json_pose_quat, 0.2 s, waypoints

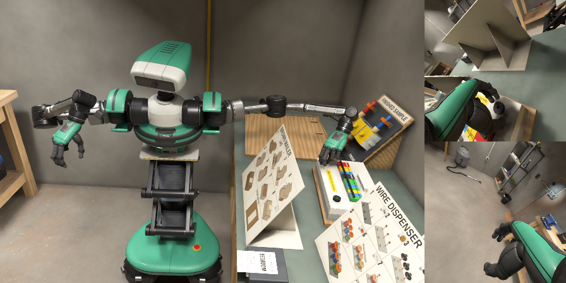R 406 -294 207, 0 1 -100, 83 -56 0, 55, tips 15 12 124, 24 82 125, 6 82 125, -10 41 66, -21 39 60. L 195 708 102, 2 0 -100, -69 72 -1, 40, tips 16 -19 124, 24 -74 125, 6 -74 125, -10 -40 64, -21 -39 59. Base. Camera 1343 206 826, -87 0 -49, -1 100 3
{"right": {"position": [0.406, -0.294, 0.207], "rotation": [0.004, -0.882, -0.471, -0.004], "gripper": 0.055, "thumb": [0.015, 0.012, 0.124], "index": [0.024, 0.082, 0.125], "middle": [0.006, 0.082, 0.125], "ring": [-0.010, 0.041, 0.066], "little": [-0.021, 0.039, 0.060]}, "left": {"position": [0.195, 0.708, 0.102], "rotation": [0.008, -0.375, 0.927, -0.003], "gripper": 0.040, "thumb": [0.016, -0.019, 0.124], "index": [0.024, -0.074, 0.125], "middle": [0.006, -0.074, 0.125], "ring": [-0.010, -0.040, 0.064], "little": [-0.021, -0.039, 0.059]}, "base": [0.000, 0.000, 0.000]}

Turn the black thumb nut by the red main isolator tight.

{"right": {"index": [0.024, 0.081, 0.125], "ring": [-0.010, 0.041, 0.065]}, "left": {"position": [0.193, 0.707, 0.102], "rotation": [0.004, -0.523, 0.852, -0.005], "thumb": [0.016, -0.018, 0.124], "middle": [0.006, -0.073, 0.125], "ring": [-0.010, -0.040, 0.066]}}
